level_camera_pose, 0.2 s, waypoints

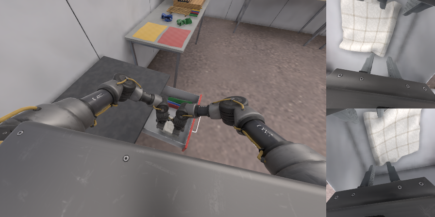R 103 813 264, 0 100 0, 37 0 93, 35. L -5 814 309, 1 100 0, -37 0 -93, 36. Base. Head 12 60. Camera 1524, 0 87 50, 100 0 0
R526703316500600500537500593035 L499703327501600500463500407036 B500500500 E500500

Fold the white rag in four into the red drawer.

R526696317500600500537500593039 L499696328500600500463500407036
